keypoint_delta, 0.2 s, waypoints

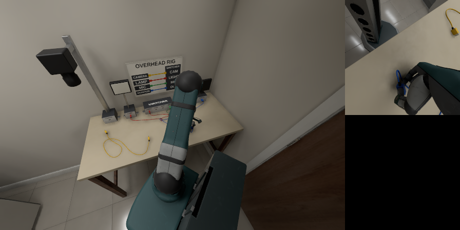R 158 750 566, 57 76 31, -71 65 -27, 1, tips 18 34 107, 19 55 108, 6 45 63. Base. Head -59 47. Camera 1629, 0 73 69, 100 0 0

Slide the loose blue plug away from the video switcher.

R506505499497502501503496503t502521487i504481486m500500500 B500500500
